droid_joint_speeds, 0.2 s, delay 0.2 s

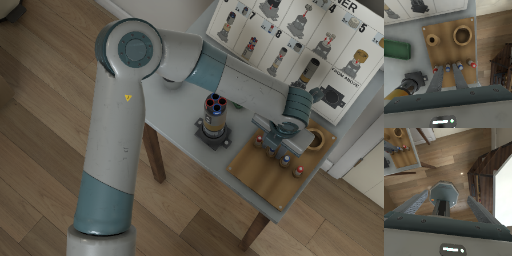R joints 126 20 -80 109 -50 98 -84, 399 -20 330, 0 0 -100, 0 -100 0, 128. L joints -48 132 34 111 110 -61 65, 552 354 48, 0 0 -100, 34 -94 0, 30. Torso joints 618. Camera 202 125 1253, 16 29 -94, 87 -50 -1

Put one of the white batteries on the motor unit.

[0.00, 0.00, 0.00, 0.00, 0.00, 0.00, 0.00, 0.00, -0.01, 0.00, 0.00, -0.02, 0.01, 0.00, -0.01, 1.00, 0.000]
